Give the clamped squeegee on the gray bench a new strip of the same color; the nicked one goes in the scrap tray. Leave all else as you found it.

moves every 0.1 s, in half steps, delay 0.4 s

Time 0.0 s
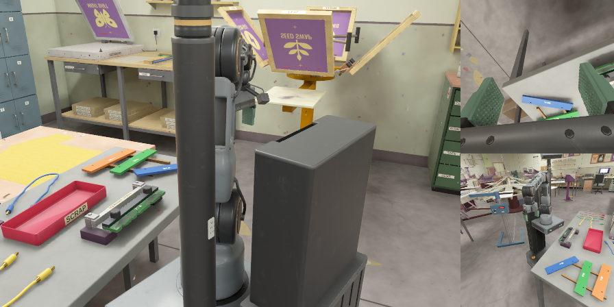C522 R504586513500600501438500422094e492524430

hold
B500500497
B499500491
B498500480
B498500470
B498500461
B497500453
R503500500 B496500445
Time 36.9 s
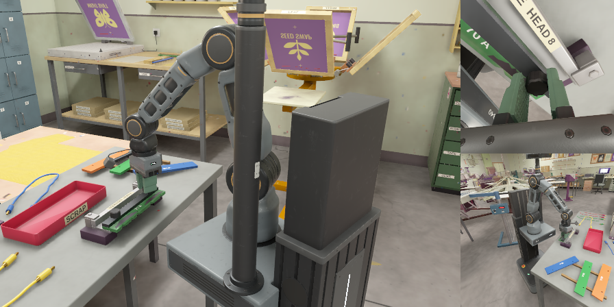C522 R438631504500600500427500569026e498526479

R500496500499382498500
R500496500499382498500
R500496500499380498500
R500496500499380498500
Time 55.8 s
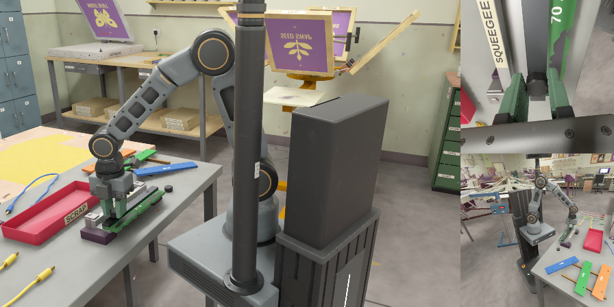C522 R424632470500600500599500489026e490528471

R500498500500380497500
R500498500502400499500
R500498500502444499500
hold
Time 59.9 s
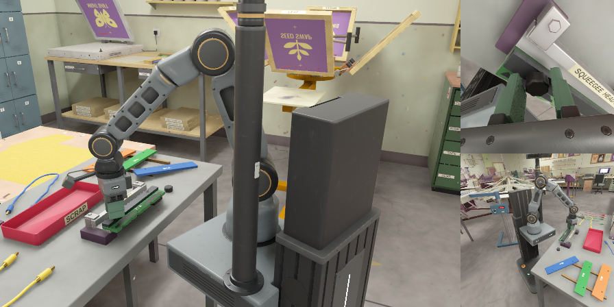C522 R424632470500600500462500593033e490528471

hold
hold
hold
R500500500500500500493
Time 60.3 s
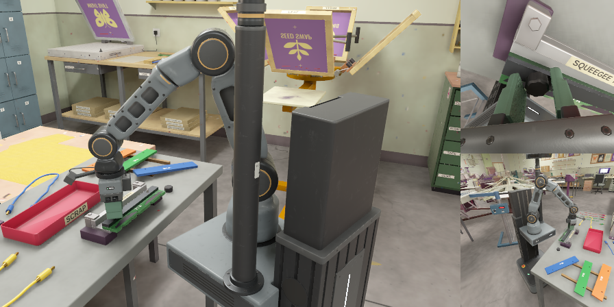C522 R424632470500600500476500597033e490528471

hold
R500500500500498500493
R500500500500460500504
R500500500500412500500
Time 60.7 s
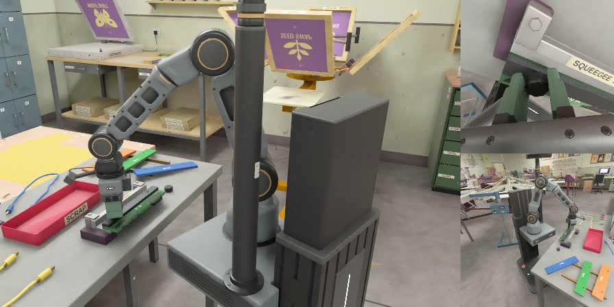C522 R424632470500600500475500597027e490528471

R500498500500388500500
R500498500500382500500
R500498500500380500500
R500498500499380498500
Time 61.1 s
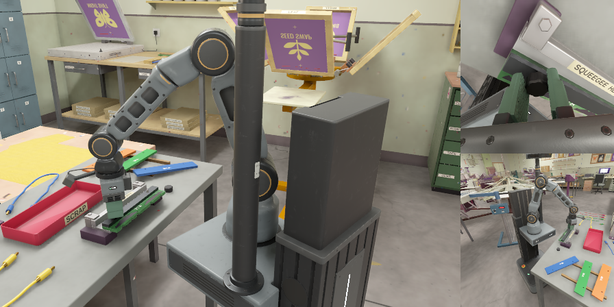C522 R424632470500600500455500590026e490528471

R500498500499380498500
R500498500499382498500
R500498500500382497500
R500498500500380497500
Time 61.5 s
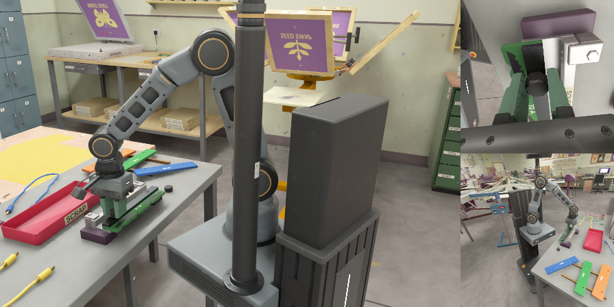C522 R424632470500600500402500522026e490528471

R500498500500380497500
R500498500500380497500
R500498500500380497500
R500498500500382497500
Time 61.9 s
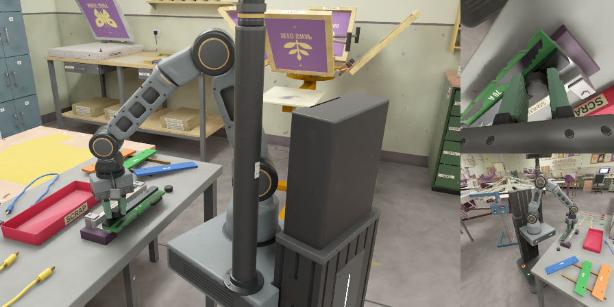C522 R424632470499600500422499438026e490528471

R500498500502382499500
R500498500500380500500
R500498500500380500500
R500498500499380498500
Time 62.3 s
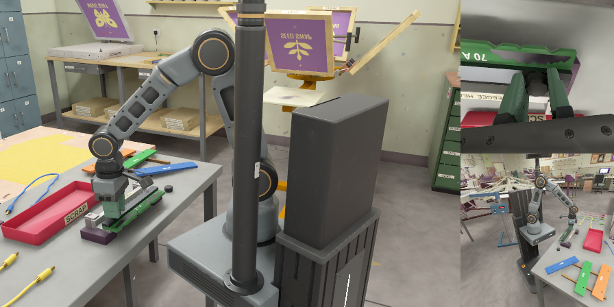C522 R424632470500600500500500400026e490528471

R500498500499380498500
R500498500499382498500
R500498500499380498500
R500498500499380498500
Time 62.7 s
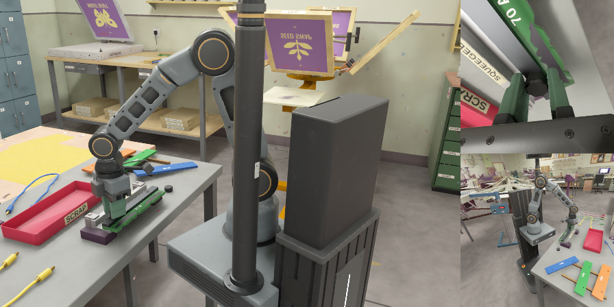C522 R424631470500600500578500438026e490528471

R500498500500380497500
R500498500500380497500
R500498500500382497500
R500498500500384497500
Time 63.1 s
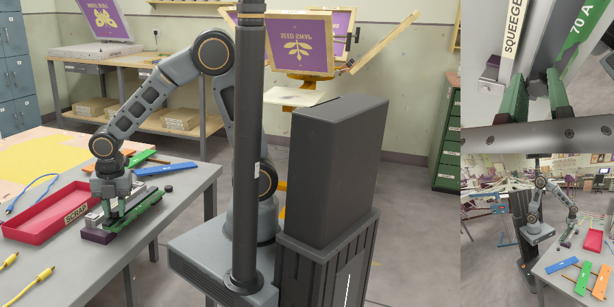C522 R424631470499600500598501522026e490528471

R500498500500420497500
R500498500502468499500
hold
hold
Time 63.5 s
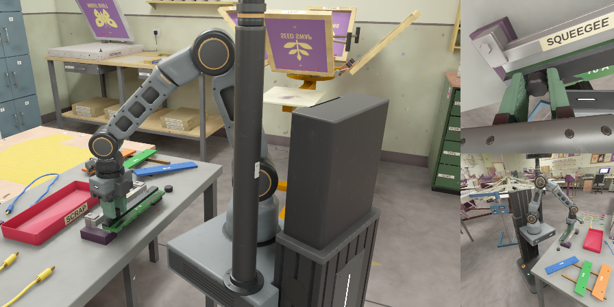C522 R424631470500600500544500590026e490528471

hold
R500498500500500500510
R500498500500500500507
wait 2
R500500500500504500500
R500500500500540500500
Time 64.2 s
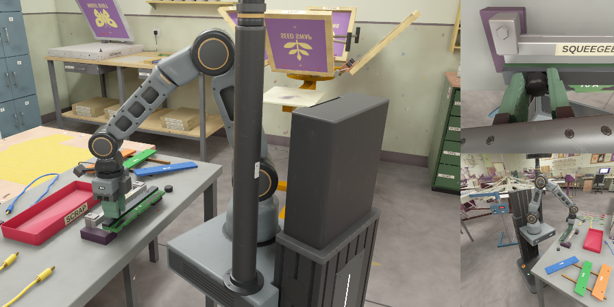C522 R424631470500600500520500598026e490528471

R501500502500586500500
R501500502500612500500
R502500499503618500500
R502500499503620500500
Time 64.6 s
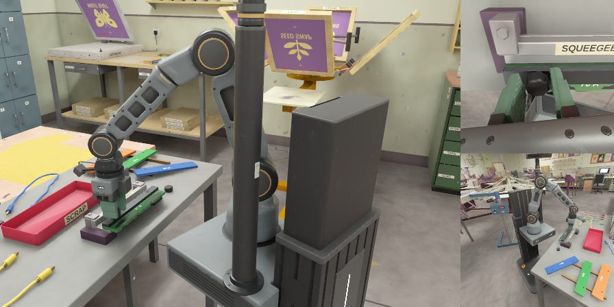C522 R424631470500600500525500597033e490528471

R500500500500620500500
R498500501500620500500
R500500500501620502500
R500500500501620502500
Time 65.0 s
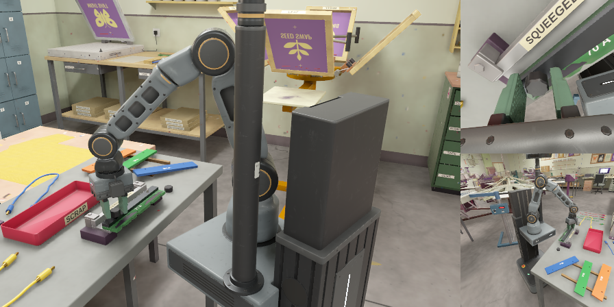C522 R425631470500600501588500547033e490528471

R500500500500620500500
R500500500500620500500
R500500500501620502500
R500500500501618502500
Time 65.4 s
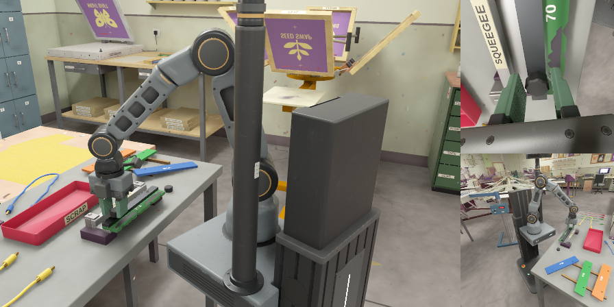C522 R425631470500600501592500460033e490528471

R500500500500618500500
R500500500500620500500
R501500502500618500500
R500500500501620502500
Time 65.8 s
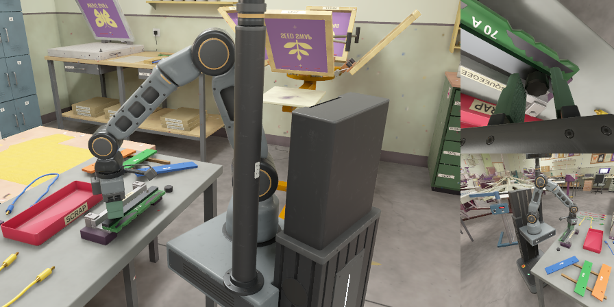C522 R424631470500600501526501403033e490528471

R500500500501620502500
R500500500500620500500
R500500500500618500500
R500500500501620502500
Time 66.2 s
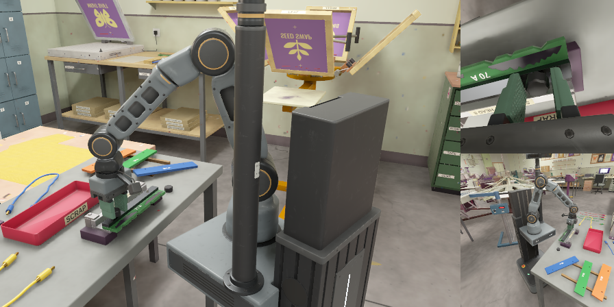C522 R425631470500600500441500419033e490528471

R500498500501620502500
R500498500500618500500
R500500500500620500500
R500500500501620502500
